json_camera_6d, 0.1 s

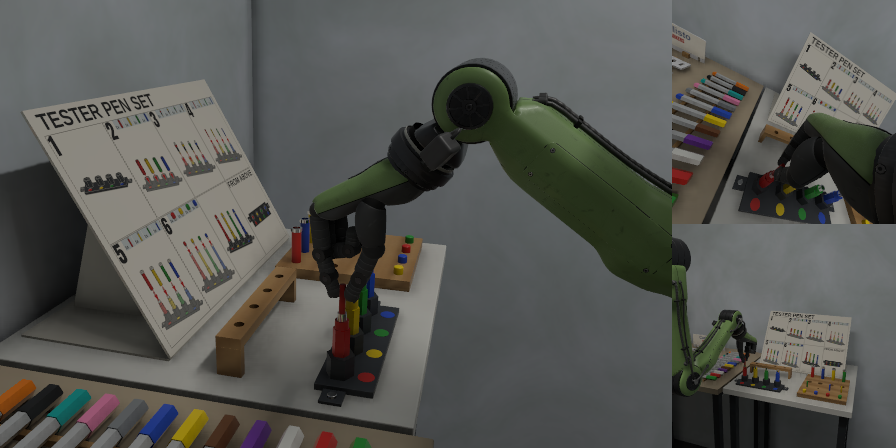R 7 63 610, -8 96 27, -89 -19 42, 0, tips 15 37 125, 16 55 126, 7 45 64, -10 42 58. Camera 1208, 3 -95 -31
{"arm": {"position": [0.007, 0.063, 0.610], "rotation": [-0.449, 0.211, -0.868, -0.890, -0.188, 0.415], "gripper": 0.000, "thumb": [0.015, 0.037, 0.125], "index": [0.016, 0.055, 0.126], "middle": [0.007, 0.045, 0.064], "ring": [-0.010, 0.042, 0.058]}}

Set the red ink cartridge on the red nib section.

{"arm": {"position": [0.006, 0.060, 0.608], "rotation": [-0.450, 0.212, -0.867, -0.890, -0.188, 0.416], "gripper": 0.001, "thumb": [0.015, 0.034, 0.125], "index": [0.016, 0.057, 0.126], "middle": [0.007, 0.045, 0.064], "ring": [-0.010, 0.041, 0.058]}}
